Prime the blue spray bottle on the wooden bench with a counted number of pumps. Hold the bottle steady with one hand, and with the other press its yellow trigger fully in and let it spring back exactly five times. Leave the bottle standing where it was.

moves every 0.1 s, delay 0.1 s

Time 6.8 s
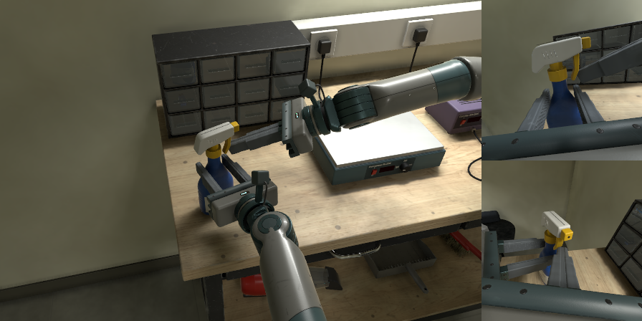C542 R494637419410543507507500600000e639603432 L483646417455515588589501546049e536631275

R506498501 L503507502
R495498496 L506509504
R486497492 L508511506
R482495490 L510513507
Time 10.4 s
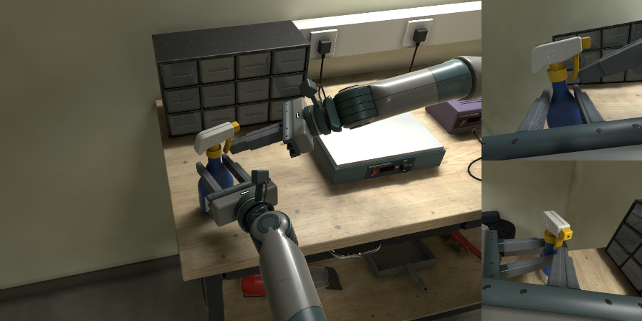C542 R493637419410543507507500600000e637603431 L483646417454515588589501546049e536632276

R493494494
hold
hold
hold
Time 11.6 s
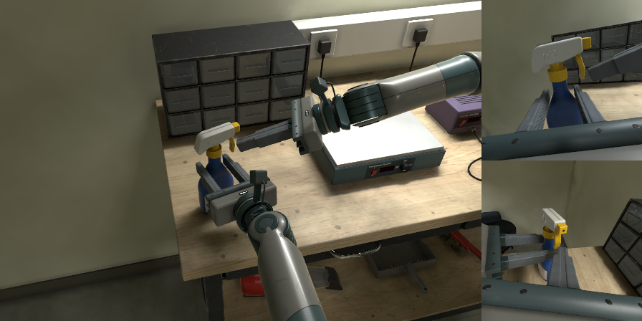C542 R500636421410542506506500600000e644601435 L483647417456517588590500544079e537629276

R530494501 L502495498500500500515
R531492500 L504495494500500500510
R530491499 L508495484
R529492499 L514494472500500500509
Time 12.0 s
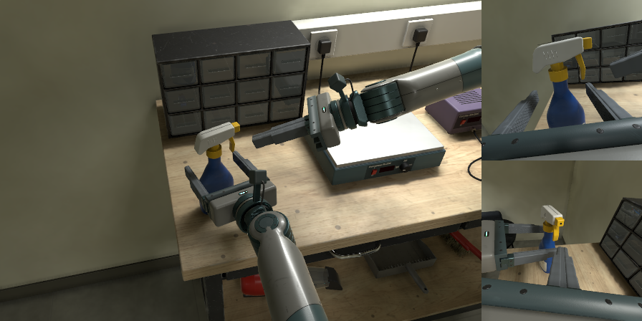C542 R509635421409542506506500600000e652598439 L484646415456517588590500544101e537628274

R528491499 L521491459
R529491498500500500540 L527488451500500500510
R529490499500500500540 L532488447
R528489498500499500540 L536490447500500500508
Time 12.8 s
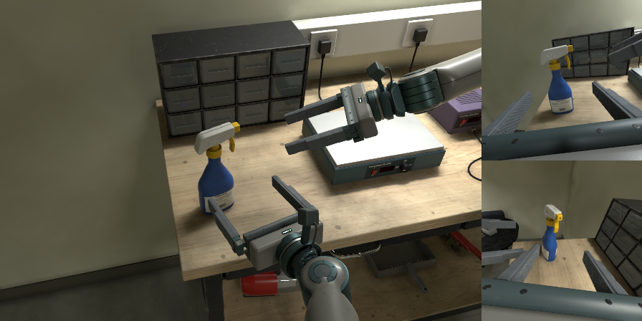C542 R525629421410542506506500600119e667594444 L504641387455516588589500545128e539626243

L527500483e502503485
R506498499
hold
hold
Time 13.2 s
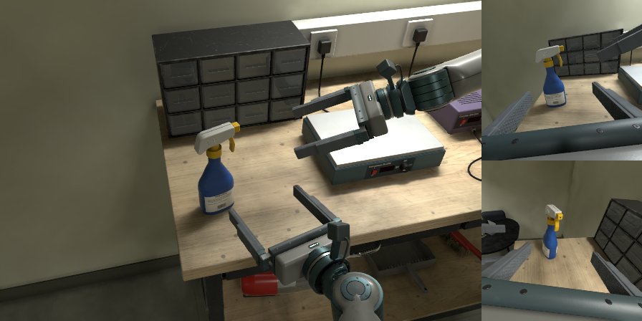C542 R528628421409542506506500600128e669594445 L511641383456517588589500545128e540627239

hold
L502499500
hold
hold
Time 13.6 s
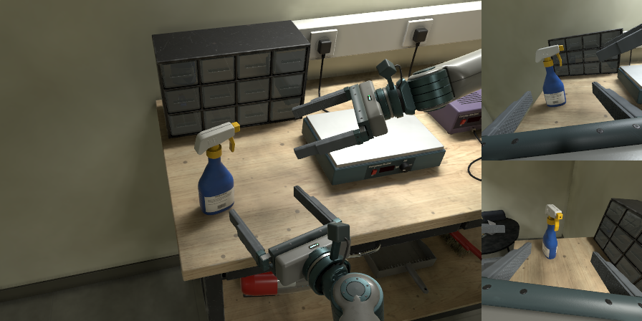C542 R528628421410542506506500600128e669594445 L511641383456517588589500545128e540627238

hold
hold
hold
hold
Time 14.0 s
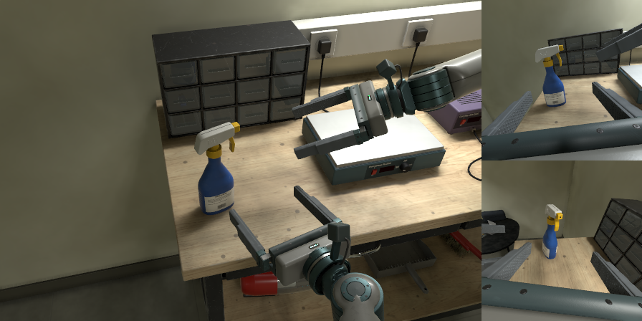C542 R528628421410542506506500600128e669594445 L511641383456517588589500545128e540627238

hold
hold
hold
hold
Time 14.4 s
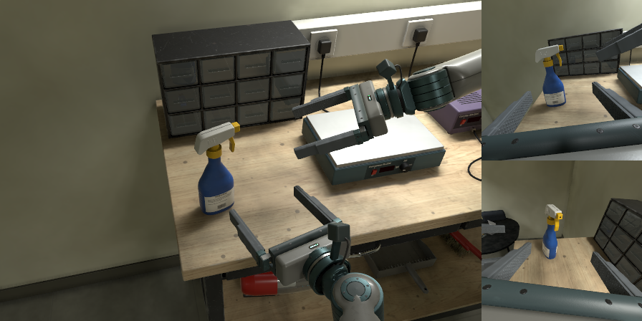C542 R528628421410542506506500600128e669594445 L511641383456517588589500545128e540627239

hold
hold
hold
hold
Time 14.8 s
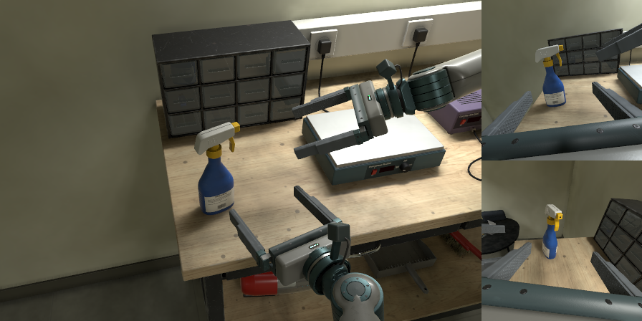C542 R528628421410542506506500600128e669594445 L511641383456517588589500545128e540627239

done
